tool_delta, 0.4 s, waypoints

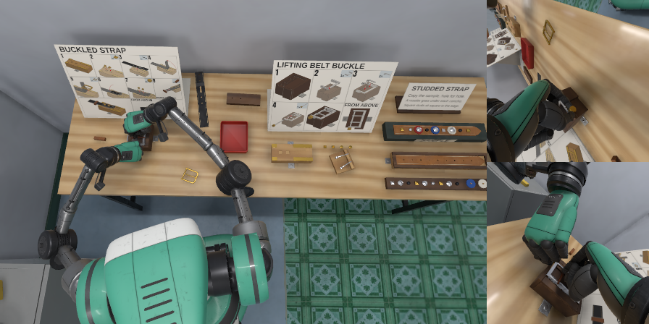R -397 1083 421, -25 97 -5, -95 -26 -19, 0, tips 21 44 80, 17 50 125, 6 43 74, -10 40 66, -22 39 60. L -413 1095 378, -27 74 62, -94 -35 1, 0, tips 14 -36 123, 16 -58 126, 7 -45 63, -10 -43 56, -22 -42 51. Base. Camera 1149, 1 96 28, 100 -1 0

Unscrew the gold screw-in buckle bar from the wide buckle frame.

R499500503500500500500t500500500i499503500m500500501r500500500l500499500 L502501503509501493499t508470486i506531483r500500500l501501500 B500500500
